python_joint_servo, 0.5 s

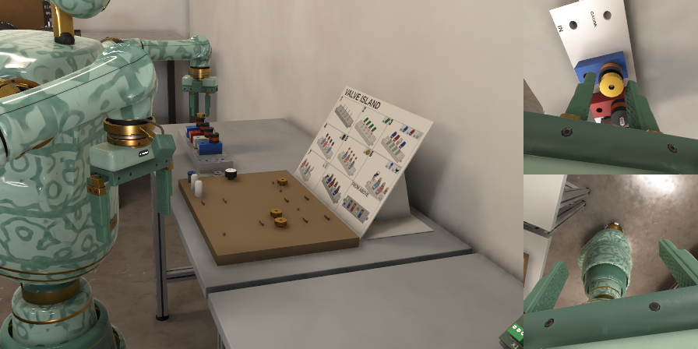R joints 142 86 -110 138 -117 128 -141, 311 -340 182, 0 0 -100, -50 -86 0, 110. L joints 95 111 -87 80 126 -108 89, 230 717 90, 0 0 -100, 100 -9 0, 36. Torso joints 288. Base. Camera 531 -1057 520, -5 94 -34, 100 6 3
right.servo_j([2.475, 1.493, -1.923, 2.410, -2.040, 2.232, -2.467])
right.gripper.move(0.110)
left.servo_j([1.657, 1.929, -1.513, 1.395, 2.205, -1.892, 1.549])
left.gripper.move(0.036)
torso.move(0.288)
base.move(0.000, 0.000, 0.000)

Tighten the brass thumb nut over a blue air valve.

right.servo_j([2.471, 1.493, -1.926, 2.410, -2.040, 2.225, -2.464])
left.servo_j([1.520, 1.925, -1.448, 1.385, 2.231, -1.828, 2.464])
torso.move(0.289)
